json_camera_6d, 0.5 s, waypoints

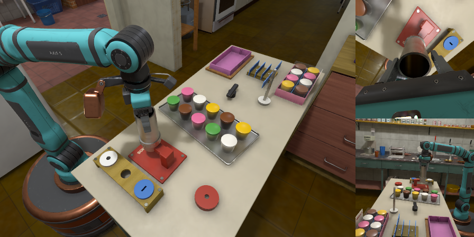R -97 -1 615, 3 68 73, 20 71 -68, 76. Base. Camera 642, -4 -69 -73
{"arm": {"position": [-0.097, -0.001, 0.615], "rotation": [0.979, -0.170, 0.115, 0.202, 0.709, -0.675], "gripper": 0.076}, "base": [0.000, 0.000, 0.000]}

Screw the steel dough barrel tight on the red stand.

{"arm": {"position": [-0.097, -0.001, 0.615], "rotation": [0.134, -0.722, 0.679, 0.991, 0.078, -0.113], "gripper": 0.076}, "base": [0.000, 0.000, 0.000]}
